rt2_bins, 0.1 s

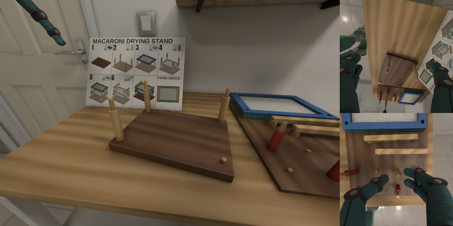R 451 -372 150, 28 0 -96, -1 -100 0, 28, tips 0 -23 146, 12 22 147, -12 22 147. L 455 324 253, 2 -24 -97, 100 10 0, 126, tips 0 75 145, 12 -74 147, -12 -74 147. Base. Head 7 29. Camera 198 11 242, 87 10 -48, 12 -99 0

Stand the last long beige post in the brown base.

0 128 128 119 128 128 128 198 128 128 128 128 128 128 128 128 128 128 128 128 128 128 128 0 128 128 128 128 128 128 128 128 128 128 128 128 128 128
